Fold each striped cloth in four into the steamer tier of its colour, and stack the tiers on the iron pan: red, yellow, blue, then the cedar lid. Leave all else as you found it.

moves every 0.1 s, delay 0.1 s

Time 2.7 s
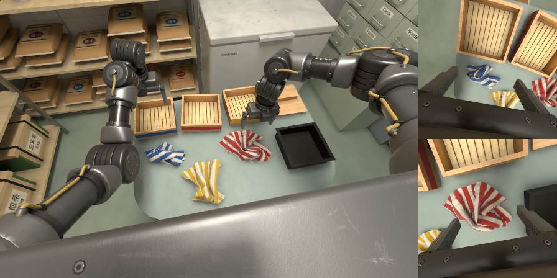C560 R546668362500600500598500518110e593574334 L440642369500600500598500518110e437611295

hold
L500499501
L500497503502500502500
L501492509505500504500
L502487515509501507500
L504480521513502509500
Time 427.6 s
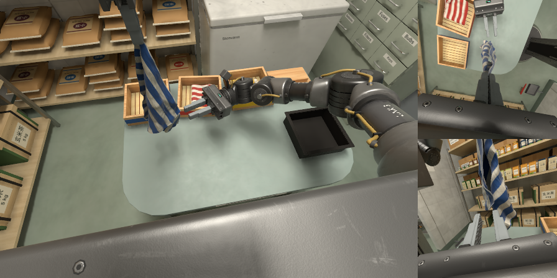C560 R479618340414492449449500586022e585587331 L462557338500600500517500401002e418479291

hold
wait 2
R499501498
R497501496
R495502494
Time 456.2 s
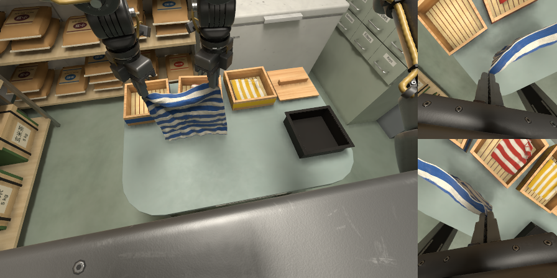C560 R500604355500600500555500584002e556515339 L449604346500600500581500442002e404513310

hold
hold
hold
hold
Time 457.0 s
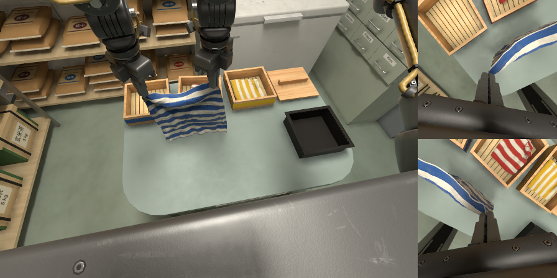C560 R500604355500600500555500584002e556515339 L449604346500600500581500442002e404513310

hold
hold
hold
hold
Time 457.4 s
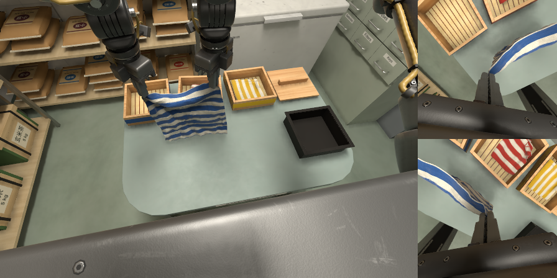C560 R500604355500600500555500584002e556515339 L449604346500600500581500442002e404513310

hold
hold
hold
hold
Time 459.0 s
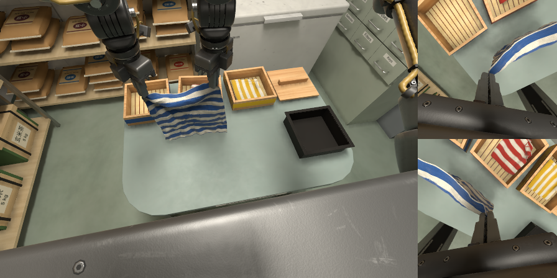C560 R500604355500600500555500584002e556515339 L449604346500600500581500442002e404513310

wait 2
R501500501500501500500 L500500503500501500500
R501501503500502500500 L500500507500502500500
R502502505500503499500 L500500512500503501500
R502502506 L499501516500504501500
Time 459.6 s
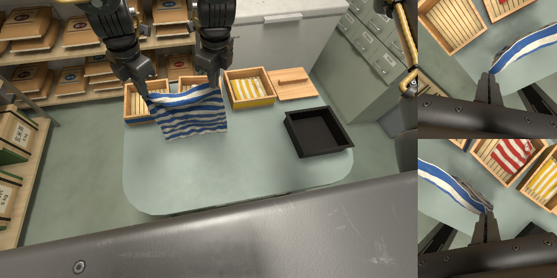C560 R500604356500600500555500583002e556516340 L449604347500600500581500441002e404513311

R503502507500502500500 L499501518500505500500
R503502507500502500500 L499501519500506500500
R502503507500503500500 L499501519501506500500
R501503506 L500501519501506500500e515500504
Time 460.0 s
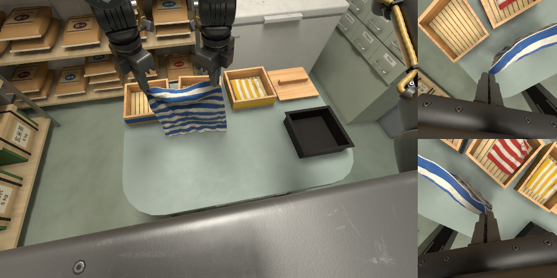C560 R501605359501600500558500581002e556517340 L449605355500600500576500435002e410514312

R501503506500502500500 L499501517500505500500
R501503505501502500500 L500501515500505500500
R501504504 L500502511
R501505502 L500503507500502500500
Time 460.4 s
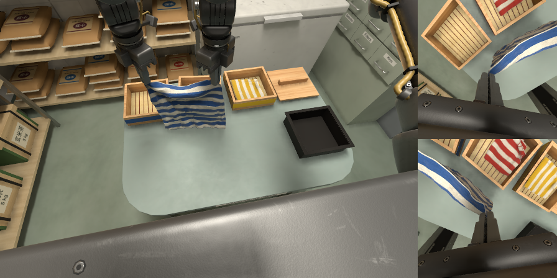C560 R501607361501600501560499580002e555518340 L448605361500600500572500430002e414515314

R500506499 L500504502
R500507495e501502501 L499506497
R500509491e501503501 L500509492
R500511488e502503501 L499511488
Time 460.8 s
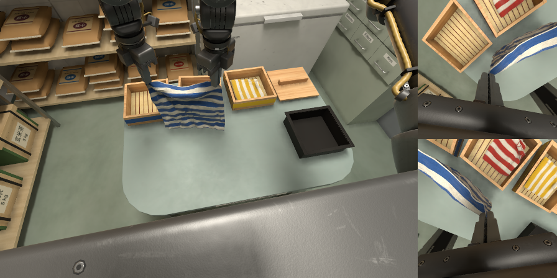C560 R502609360501600501561499580002e556519340 L448607361500600500571500429002e414516314

R500512487 L500512486
R500511486499501500500 L500510486500501500500
R500509486 L500509486
R499507486 L500507486
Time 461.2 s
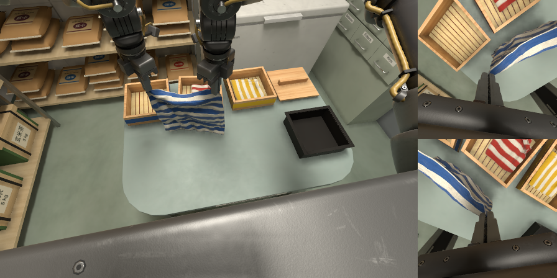C560 R502614355501600500561499579002e556521341 L448611357500600500570500429002e410518314

R499505486 L500505485
R499504485 L499504485
R500504484 L499504484
R500504484 L499505484
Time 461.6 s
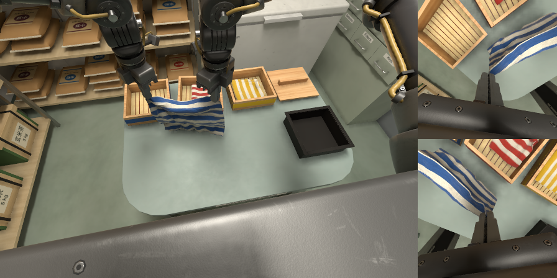C560 R501616350501600500561499579002e557523342 L448614351500600500570500429002e406519313

R500505484 L500505484
R500506485 L500505485
R500507485 L500506485
R499507486 L500507486
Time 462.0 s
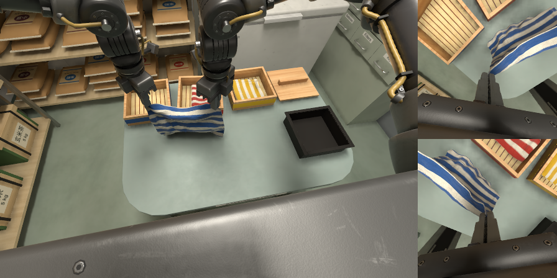C560 R501618344501600500561499579002e557524342 L448615345500600500570500429002e403519312

R499508486 L500508486e495502499
R499509486 L500509486e495502499
R500509486 L499509487e495503499
R500509487 L499510487e495505500
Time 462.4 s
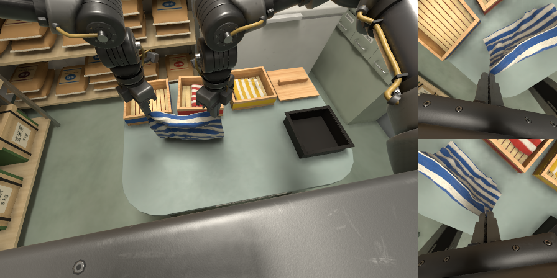C560 R501621339501600500561499579002e556527342 L448619340500600500570500429002e402521312

R500510487 L500510487
R499511487 L500511486
R500511487 L500511487
R500511487 L499511487
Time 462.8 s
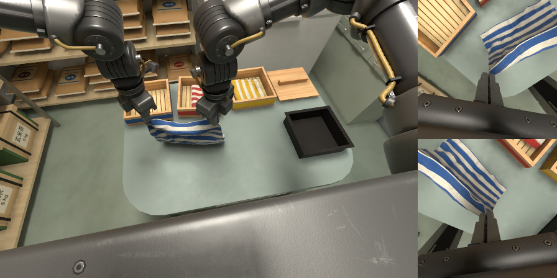C560 R501625334501600500561499579002e554530343 L448623335500600500570500429002e400523312

R500511487 L499511487
R499512486 L499512486
R499512486 L500513485
R500514485e494508501 L500514485
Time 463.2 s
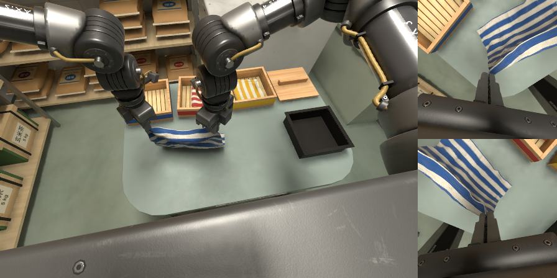C560 R501629329501600500561499579002e552534343 L448627330500600500570500429002e399527312

R500515484 L500515485
R500515484 L500515484
R500514485 L500515484
R500515485 L499515485
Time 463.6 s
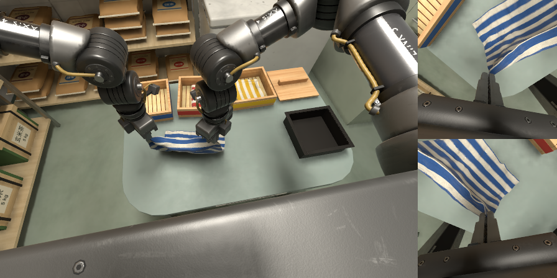C560 R501634324501600500561499579002e550536343 L448632325500600500570500429002e398530313

R500515485 L499516485
R499514486 L500516486
R499513487 L500514487e502508502
R500512488 L500513488e500509501
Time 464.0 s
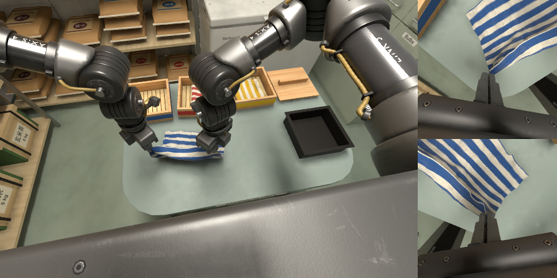C560 R501640318501600500561499579002e546543343 L448639319500600500570500429002e398536314

R500511489 L500511489e500508501
R500510490 L500511489e500510501
R499507492 L500507492
R500507493 L500507493
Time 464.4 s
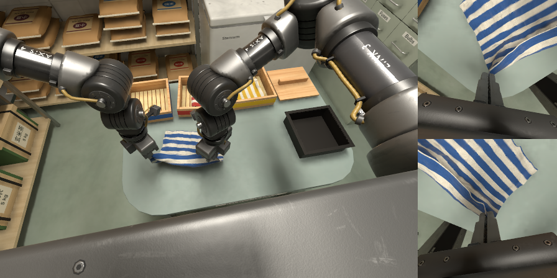C560 R500644314501600500561499579002e544546343 L447643315500600500570500429002e398539314

L500504497
hold
hold
hold
